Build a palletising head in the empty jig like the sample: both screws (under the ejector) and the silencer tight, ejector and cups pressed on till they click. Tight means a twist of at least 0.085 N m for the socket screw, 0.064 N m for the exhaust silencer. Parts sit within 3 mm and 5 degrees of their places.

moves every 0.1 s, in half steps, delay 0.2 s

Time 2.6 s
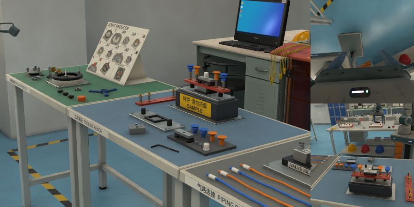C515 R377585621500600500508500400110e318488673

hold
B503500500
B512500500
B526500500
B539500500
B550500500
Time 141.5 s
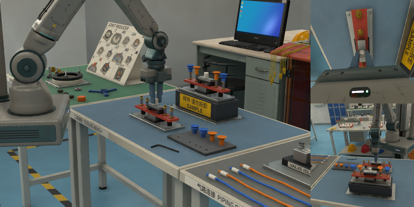C515 R500627722500600499583500555017e447506691

R498500501500508500494
R498500501500548500500
R500500500500590500500
R500500500499616498500
R500500500499622498500
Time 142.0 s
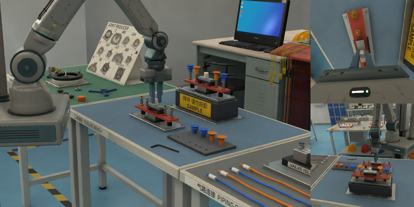C515 R500627722500600500596500528017e446505694

R500500500499622498500
R500500500498622499500
R502500499498622499500
R502500499499622498500
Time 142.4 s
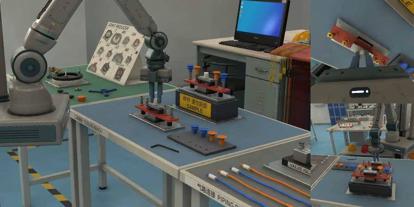C515 R499627722500600500585500447017e443505700

R502500499499622498500e486502542
R502500499499622498500
R502500499498622499500
R502498499498622499500
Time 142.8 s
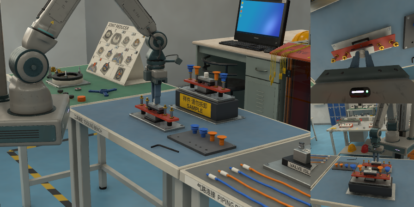C515 R499627722499600500517500401017e441505708

R502498499499622498500
R502498499499622496500
R502498499499620496500
R502498499497622497500
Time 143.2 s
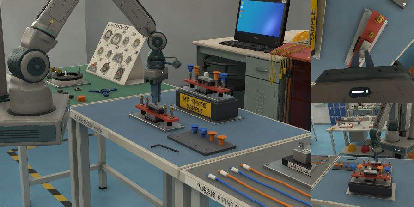C515 R499627722499600500438500422017e438507715

R502498499499622498500
R502498499499622496500
R502498499499622496500
R502498499499622496500
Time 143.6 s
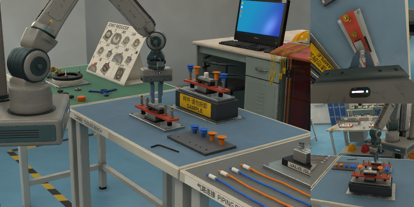C515 R499627722499600500401499484017e436509721

R502498499499622496500
R502496499499622496500e482524550
R502496499499622496500
R502496499499616496500
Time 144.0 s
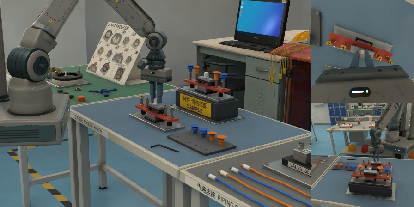C515 R499628722499600500429499570017e433513732

R502496499499596496500
R502498499499568498500
R500498500499536498500
hold
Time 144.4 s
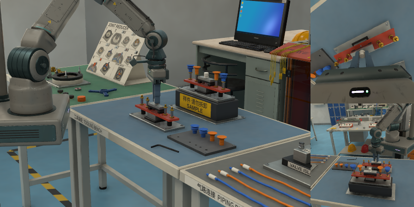C515 R500628722499600499488501599017e430518740

hold
R499498498500500500500
hold
R500496500500500500510
R500496500
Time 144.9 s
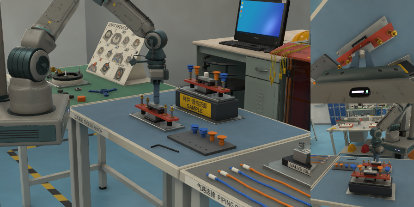C515 R500628722500600499494501600017e430518740

hold
R499502498500500500500
R499502498500476500500
R499500498501430502500
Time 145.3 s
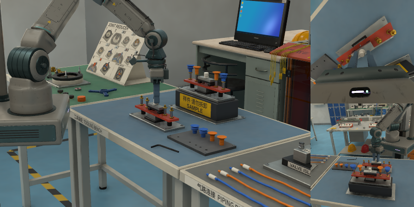C515 R500627722500600499494501600027e430518740

R500500500501394502500
R500500500501380502500
R498500501501378502500e511478459
R498500501501378502500
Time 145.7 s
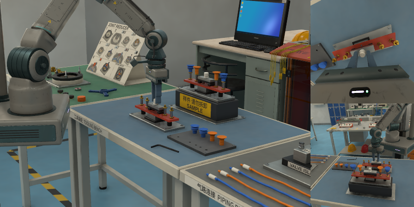C515 R500627722500600500456500590027e432515736

R499500498501378502500
R499500498501378502500
R499500498501378502500
R500500500501378502500
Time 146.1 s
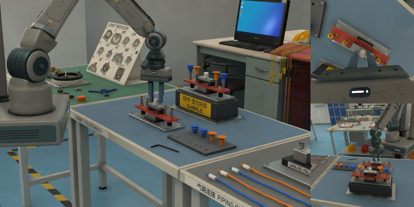C515 R499627722500600500401500516027e435510725

R500500500501378502500
R500500500501378502500
R500500500501378502500
R500500500501380502500
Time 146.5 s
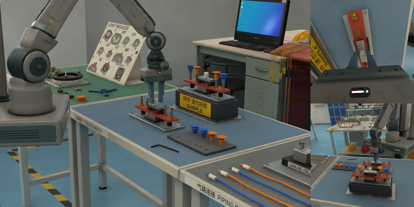C515 R500627722500600500422499437027e438507716

R500502500501380502500
R500500500501378502500
R500500500501378502500e512494469
R498500499501378502500
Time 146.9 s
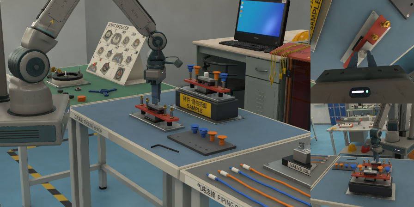C515 R500627722500600499494499400027e440506709

R498502501501378502500
R500500500502378501500
R500500500502378501500
R499500498501378502500
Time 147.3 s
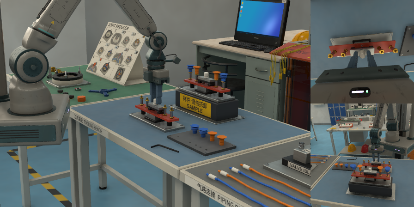C515 R499627722500600499571500430027e443505702

R498500501501378502500
R500500500501380502500e510502472
R500500500502392499500
R500500500502416499500
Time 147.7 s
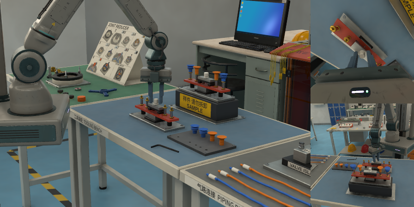C515 R500627722499600499600501506027e446505695

R500500500500448500500
hold
R500500500500494500500
hold
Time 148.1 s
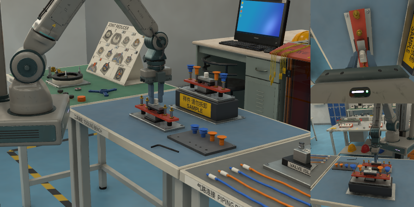C515 R500627722500600499584500554027e447506692

hold
R498500501500502500485
hold
R500500500500500500500
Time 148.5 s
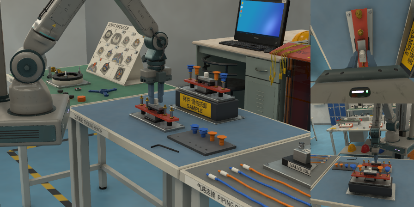C515 R500627722500600500583500555027e447506692

hold
R500500500500508500494
R500500500500546500500
R500500500500590500500
R500500500498616501500
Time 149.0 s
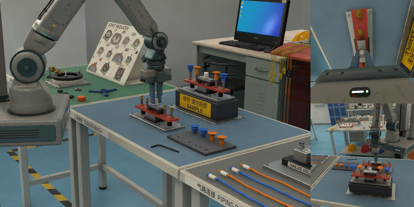C515 R500627722500600500586500551017e446506693

R500500500498622499500
R500500500498622499500
R500500500499622498500
R500500500499622498500
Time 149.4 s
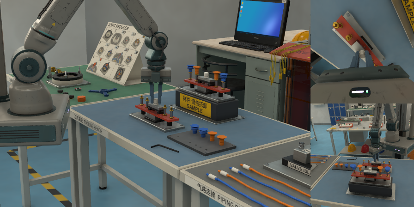C515 R500627722500600500599500487017e444505698

R502500499498622499500
R502500499498622499500
R502498499499622498500
R500498500499622498500
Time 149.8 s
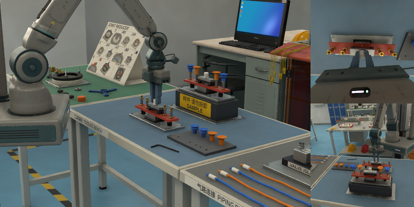C515 R499627722499600500547500412017e442505706

R500498500499622498500
R500498500498620499500e482508545
R500498500498622499500
R502498501497622497500
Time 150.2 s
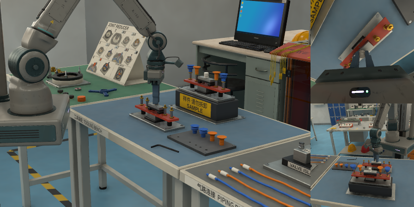C515 R499628722499600500465500406017e439506713

R500498500499622496500
R502498499499620496500
R502498499499622498500
R502498501499622498500
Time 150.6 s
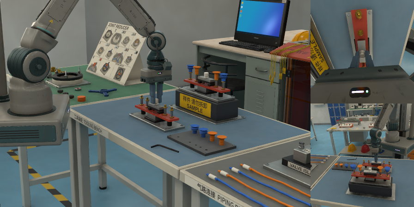C515 R499628722499600500411499454017e437508720

R501496502499622496500
R501496502499622496500
R502496501501622496500
R502498499501622496500
